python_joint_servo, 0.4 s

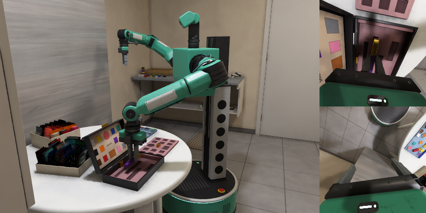R joints 139 63 -117 114 -64 98 -132, 468 -338 1107, 0 0 -100, 0 100 0, 110. L joints 100 73 -123 87 -86 66 -116, 545 570 772, 0 0 -100, -77 63 0, 14. Torso joints 555. Base. Camera 666 1563 1258, -23 -94 -25, -97 24 -1
right.servo_j([2.431, 1.099, -2.047, 1.997, -1.113, 1.702, -2.305])
right.gripper.move(0.110)
left.servo_j([1.745, 1.267, -2.148, 1.525, -1.498, 1.159, -2.026])
left.gripper.move(0.014)
torso.move(0.555)
base.move(0.000, 0.000, 0.000)

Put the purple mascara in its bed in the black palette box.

left.servo_j([1.702, 1.250, -2.151, 1.504, -1.495, 1.116, -2.013])
left.gripper.move(0.010)
